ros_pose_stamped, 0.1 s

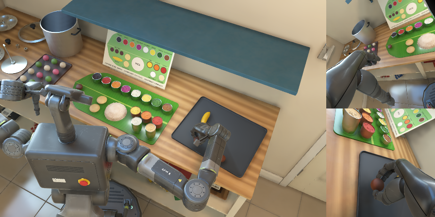R 241 -541 59, 1 1 -100, 86 52 1, 28, tips 15 25 124, 24 69 125, 6 68 125, -10 41 59, -21 41 54. L 222 156 325, 0 0 -100, -100 0 0, 96, tips 15 12 123, 21 -106 124, 4 -106 125, -13 -107 122, -28 -104 102. Base. Camera -517 -369 1307, 60 1 -80, 5 -100 3
right_pose: {position: {x: 0.2405, y: -0.5407, z: 0.0588}, orientation: {x: 0.491, y: 0.871, z: 0.006, w: 0.004}}
right_gripper: {position: 0.0282}
right_thumb: {thumb_x: 0.0151, thumb_y: 0.0253, thumb_z: 0.1240}
right_index: {index_x: 0.0240, index_y: 0.0687, index_z: 0.1250}
right_middle: {middle_x: 0.0059, middle_y: 0.0684, middle_z: 0.1248}
right_ring: {ring_x: -0.0098, ring_y: 0.0411, ring_z: 0.0595}
right_little: {little_x: -0.0215, little_y: 0.0406, little_z: 0.0536}
left_pose: {position: {x: 0.2223, y: 0.1564, z: 0.3247}, orientation: {x: -0.707, y: 0.707, z: 0.001, w: 0.001}}
left_gripper: {position: 0.0960}
left_thumb: {thumb_x: 0.0151, thumb_y: 0.0120, thumb_z: 0.1231}
left_index: {index_x: 0.0211, index_y: -0.1057, index_z: 0.1242}
left_middle: {middle_x: 0.0040, middle_y: -0.1062, middle_z: 0.1253}
left_ring: {ring_x: -0.0125, ring_y: -0.1069, ring_z: 0.1215}
left_little: {little_x: -0.0281, little_y: -0.1044, little_z: 0.1022}
base: {forward: 0.0000, left: 0.0000, turn_left: 0.000}

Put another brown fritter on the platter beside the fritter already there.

right_pose: {position: {x: 0.2427, y: -0.5375, z: 0.0608}, orientation: {x: 0.491, y: 0.871, z: 0.007, w: 0.003}}
right_gripper: {position: 0.0137}
right_thumb: {thumb_x: 0.0150, thumb_y: 0.0297, thumb_z: 0.1231}
right_index: {index_x: 0.0236, index_y: 0.0660, index_z: 0.1245}
right_middle: {middle_x: 0.0059, middle_y: 0.0670, middle_z: 0.1244}
right_ring: {ring_x: -0.0099, ring_y: 0.0407, ring_z: 0.0599}
right_little: {little_x: -0.0212, little_y: 0.0406, little_z: 0.0535}
left_pose: {position: {x: 0.2222, y: 0.1564, z: 0.3248}, orientation: {x: -0.707, y: 0.707, z: 0.001, w: 0.000}}
base: {forward: -0.0002, left: -0.0002, turn_left: 0.000}
